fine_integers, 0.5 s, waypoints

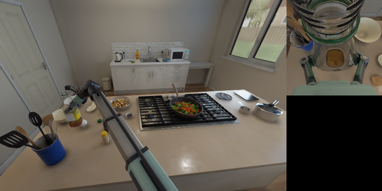R 705 607 275, -7 77 -63, 100 9 0, 77. Camera 45 162 730, 86 -8 -51, -9 -100 0
70537,60667,27493,-16000,-17558,-7618,7742

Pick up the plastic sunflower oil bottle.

83715,47218,27904,-21054,-12795,-9677,7239
